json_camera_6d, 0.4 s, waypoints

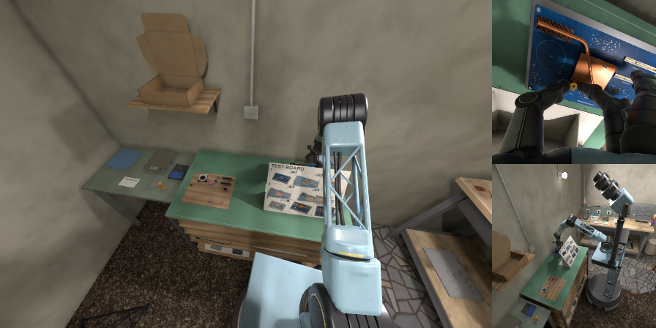R 425 48 1109, -1 67 74, 99 -9 10, 12, tips 0 -19 176, 30 106 170, 0 16 177, -30 106 170. Base. Head 15 48. Camera 1740, 0 -67 -74
{"arm": {"position": [0.425, 0.048, 1.109], "rotation": [-0.131, -0.734, 0.666, 0.991, -0.087, 0.099], "gripper": 0.012, "thumb": [0.000, -0.019, 0.176], "index": [0.030, 0.106, 0.170], "middle": [0.000, 0.016, 0.177], "ring": [-0.030, 0.106, 0.170]}, "base": [0.000, 0.000, 0.000], "head": [0.260, 0.836]}

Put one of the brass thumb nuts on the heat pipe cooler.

{"arm": {"position": [0.425, 0.048, 1.110], "rotation": [0.635, -0.572, 0.520, 0.773, 0.478, -0.417], "gripper": 0.000, "thumb": [0.000, -0.016, 0.175], "index": [0.030, 0.106, 0.170], "middle": [0.000, 0.012, 0.176], "ring": [-0.030, 0.106, 0.171]}, "base": [0.000, 0.000, 0.001], "head": [0.260, 0.836]}
